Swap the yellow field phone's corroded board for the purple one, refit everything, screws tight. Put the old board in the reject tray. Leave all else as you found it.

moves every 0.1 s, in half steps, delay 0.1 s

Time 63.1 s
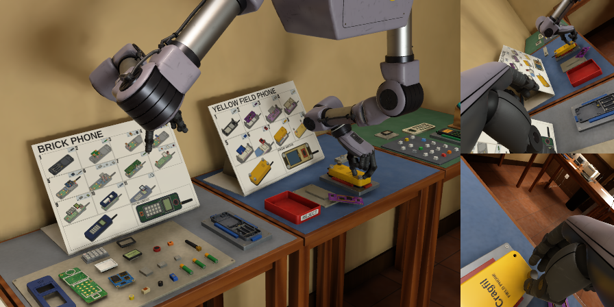C521 R595674655501600500584500446019t515530624i522564625m505564625r489540566l473537559e603597600 L454615585514598511435517426096t515512623i526395624m505394625r484394622l460398603e461563490

hold
Rt500502500i500499500m500499500
R500502500t500505500i500495500m500495500
R499504498t500505500
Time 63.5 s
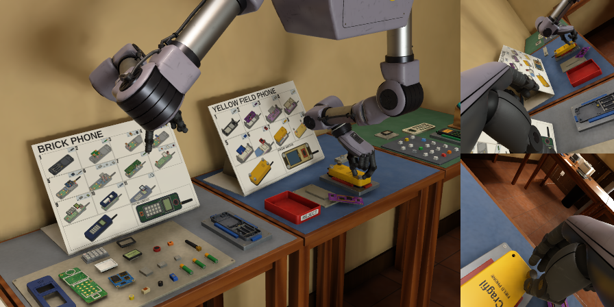C521 R594674654500600500584500446016t515532624i522563625m505562625r489540566l473537559e603597600 L454615585514599511435517426096t515512623i526395624m505394625r484394622l460398603e461563490

R499504498t500505500i500495500m500495500
R499502498500498500500t500503500i500495500m500495500
R502502499500492500500t500499500i500495500m500495500
R502502499500488500500t500503499i500499500m500500499
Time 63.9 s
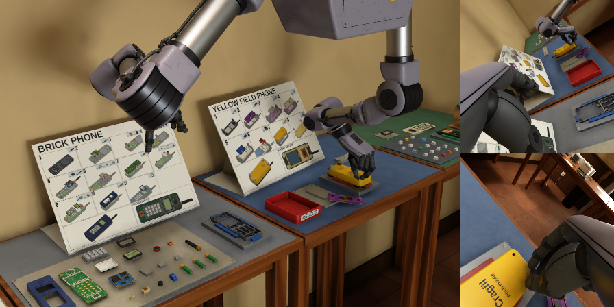C521 R595674654500600500586500449008t515534625i521558626m505557626r489540566l473537559e603597599 L454615585514599511435517426096t515512623i526395624m505394625r484394622l460398603e461563490

R500502500500486500500t501509498i500498499m500499499r500501499l500500499
R498500501500478500500t502514496i500497498m500498498r500500497l500500497
R500500500500462500500t501513496i500495498m500496498
R502500499501434502500t501512496i499493498m500494498r500500497
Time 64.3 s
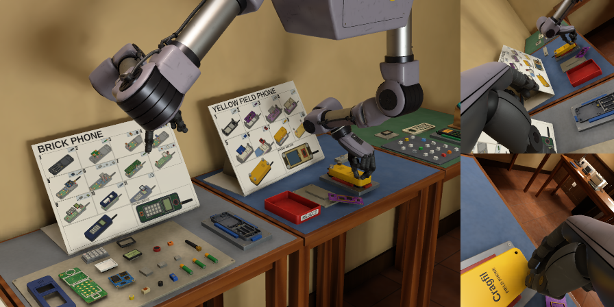C521 R594674654500600500592500461006t515537624i521559626m505557625r489540564l473538557e602597597 L454615585514599511435517426096t515512623i526395624m505394625r484394622l460398603e461563490

R502500499501406502500r500500497l500500498
R500500500502392499500l500500498
R500500500502388499500m500495498r500500497l500500498
R501500502503390501500t500512496l500501498
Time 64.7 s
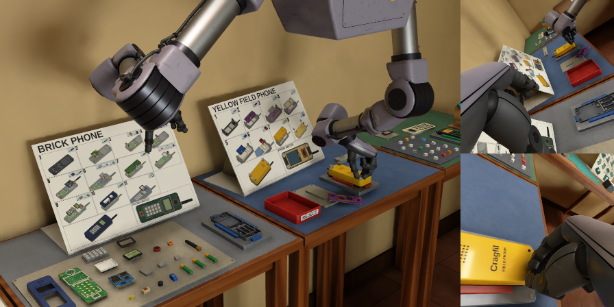C521 R594674654500600499592500540006t515537624i521558626m505557625r489540560l473537555e606592580 L454615585514599511435517426096t515512623i526395624m505394625r484394622l460398603e461563490

R501500502503390501500r500501497l500501498
R499498503503388501500
R499498503501388502500
R499500503501390502500r500501499l500501498
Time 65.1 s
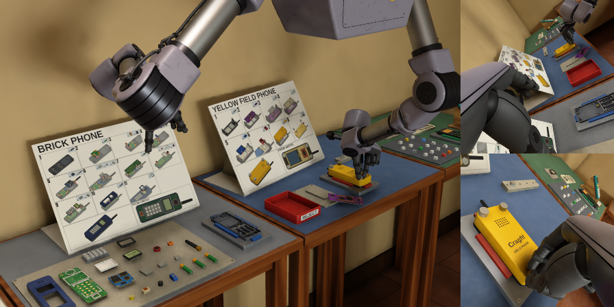C521 R594674654501600499532501595006t515536624i521557626m505556625r488541557l473538553e622585571 L454615585514598511435517426096t515512623i526395624m505394625r484394622l460398603e461563490

R499498503501392502500
R499498503501408502500
R500498504502430504500r500501499l500501500
R500498504499438503500
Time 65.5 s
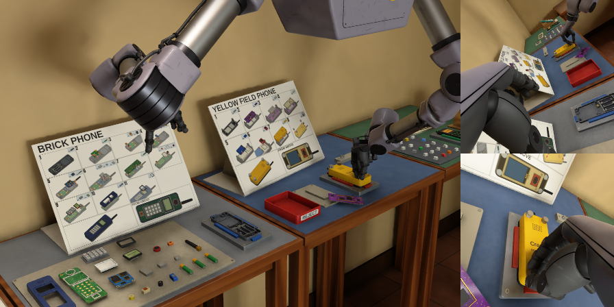C521 R594674654501600500465500594006t515536625i521557625m505556625r488542556l472539551e636580574 L454615585514598511435517426096t515512623i526395624m505394625r484394622l460398603e461563490

R498498505501438502500
R498498505501436502500
R497498503500436500500
R497498503498434501500
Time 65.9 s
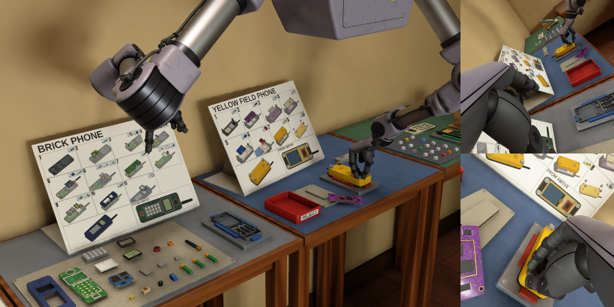C521 R595674654501600500426501567006t515536625i521557625m505556625r488542556l472540551e644578582 L454615585514598511435517426096t515512623i526395624m505394625r484394622l460398603e461563490

R497498503498422501500
R497498503499410503500
R495498504497400503500
R494498502496392502500
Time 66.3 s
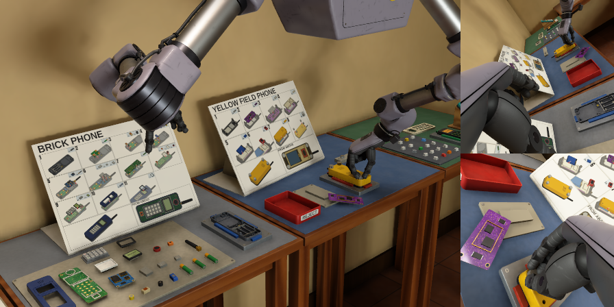C521 R595674654501600501400501509006t515536625i521557625m505556625r488542556l472540551e653576601 L454615585514598511435517426096t515512623i526395624m505394625r484394622l460398603e461563490

R494498502498390501500
R496498502498390501500
R496498502496388502500
R496500502496388502500
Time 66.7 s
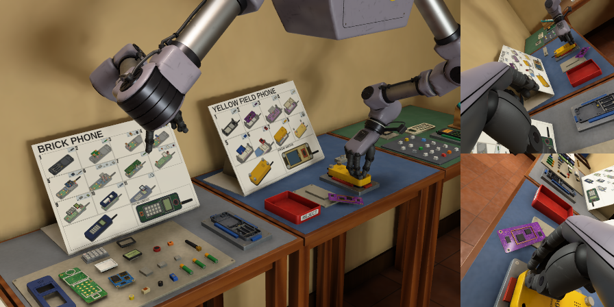C521 R595674654500600501426501433006t515536625i521557625m505556625r488542556l472540551e644583613 L454615585513599511435517426096t515512623i526395624m505394625r484394622l460398603e461563490

R496500502497388499500
R496500502499390498500
R496500500499390498500
R496500500498392496500t499512496m500496498
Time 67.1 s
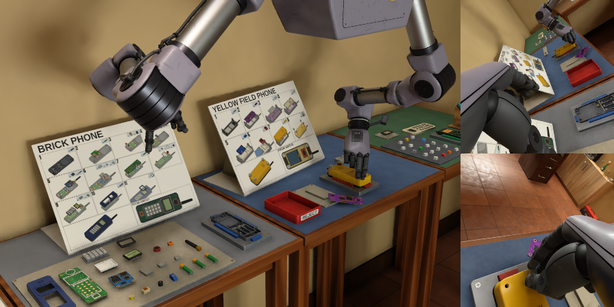C521 R595674654499600501489501401005t515536624i521557626m505556625r488542556l472540551e629591615 L454615585513599511435517426096t515512623i526395624m505394625r484394622l460398603e461563490

R496500500497420497500
R497498497497466497500
R500500500499492498500
hold
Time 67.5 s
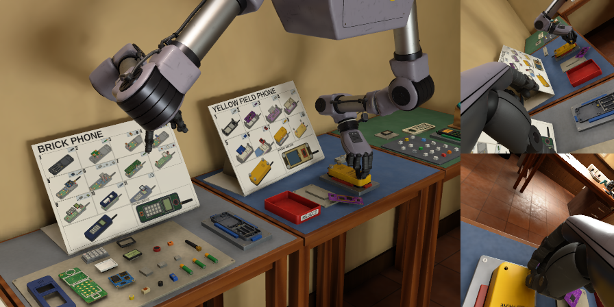C521 R595674654500600500535500406006t515537624i521557626m505557625r488542556l472540551e614596611 L454615585514599511435517426096t515512623i526395624m505394625r484394622l460398603e461563490

hold
R499500498500506500500t499511497m500496498
R499500498500518500500t500505499i500498499m500498499
R500500500500554500500t501500500i500501500m500501500
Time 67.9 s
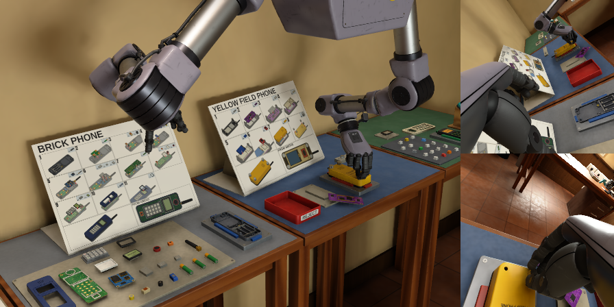C521 R595674654500600500532500405006t514536625i521557626m505557625r488542556l472540551e614596611 L454615585514598511435517426096t515512623i526395624m505394625r484394622l460398603e461563490

R500500500500592500500t500499500
R500498500501610502500
R500496500501616502500t500499500i500501500m500501500
R500496500499614503500t500499500i500501500m500502500
